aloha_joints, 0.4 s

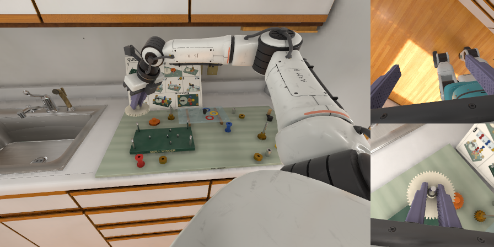R joints 126 58 -124 92 -91 57 35, 623 -374 153, 57 -1 -82, -1 -100 0, 18. L joints 142 48 -104 117 131 -97 67, 319 192 244, 0 0 -100, 0 -100 0, 128. Torso joints 381. Base. Head -51 35. Camera 125 -69 442, 51 -64 -57, -78 -62 0
[2.472, 0.841, -1.821, 2.043, 2.292, -1.700, 1.174, 1.00, 2.193, 1.015, -2.162, 1.605, -1.595, 0.992, 0.608, 0.14, 0.381, 0.000, 0.000, 0.000, -0.897, 0.610]

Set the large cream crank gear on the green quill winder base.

[2.472, 0.841, -1.821, 2.043, 2.291, -1.700, 1.174, 1.00, 2.192, 1.174, -2.162, 1.987, -1.864, 1.108, 1.004, 0.00, 0.381, 0.000, 0.000, 0.000, -0.896, 0.610]
